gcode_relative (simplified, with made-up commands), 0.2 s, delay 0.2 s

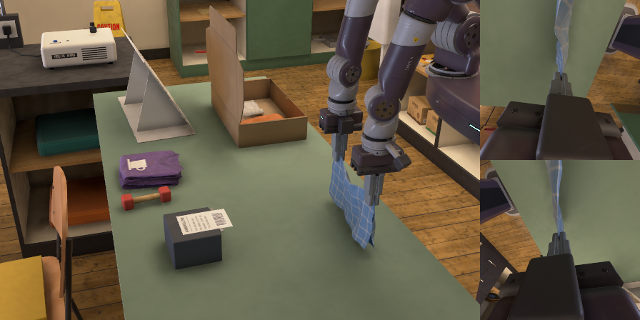R 388 -120 145, -1 0 -100, 100 -4 -1, 2. L 396 93 146, 0 1 -100, -100 5 0, 2. Base. Camera 926 1085 815, -20 -86 -47, -97 23 -1

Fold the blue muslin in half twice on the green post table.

T1 G91 G1 X-4.9 Y-0.3 Z0.4 A0.0 B0.3 C0.3 S2.1
T2 G91 G1 X-6.9 Y-0.2 Z0.4 A0.1 B0.5 C0.6 S0.8
